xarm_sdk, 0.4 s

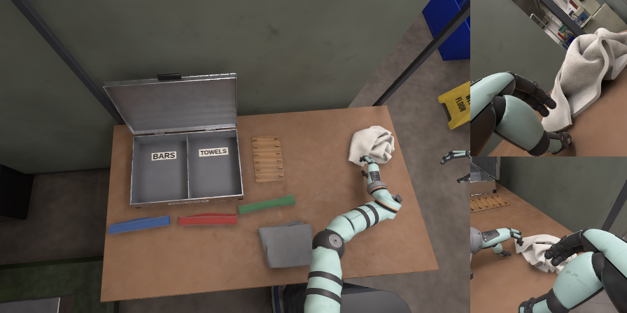R 536 -341 1041, -24 51 -82, 91 42 0, 60, tips 13 3 105, 18 76 105, 3 76 105. L 623 -141 876, 53 -1 -85, -85 1 -53, 33, tips 13 -17 104, 18 -63 105, 3 -62 105. Base. Camera 339 402 1891, 34 -4 -94, -9 -100 0
right.set_servo_cartesian([535.9, -341.3, 1041.1, -179.9, -34.4, 114.7])
right.set_gripper_position(636)
right.move_thumb(12.6, 2.7, 104.7)
right.move_index(17.6, 75.5, 105.5)
right.move_middle(3.1, 75.7, 105.4)
left.set_servo_cartesian([623.4, -140.8, 875.8, -148.2, -0.1, -90.7])
left.set_gripper_position(351)
left.move_thumb(12.9, -16.6, 104.1)
left.move_index(17.9, -62.7, 104.9)
left.move_middle(3.1, -62.3, 105.3)
base.move(0.0, 0.0, 0.0)

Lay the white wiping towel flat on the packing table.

right.set_servo_cartesian([535.4, -341.2, 1042.2, -180.1, -34.9, 114.9])
right.set_gripper_position(638)
right.move_thumb(12.6, 2.5, 104.7)
right.move_index(17.6, 75.7, 105.5)
right.move_middle(3.2, 76.2, 105.4)
left.set_servo_cartesian([625.2, -140.9, 873.4, -148.0, -0.1, -90.6])
left.set_gripper_position(354)
left.move_thumb(13.1, -16.3, 104.1)
left.move_middle(3.1, -62.5, 105.4)
base.move(0.3, 0.1, 0.0)
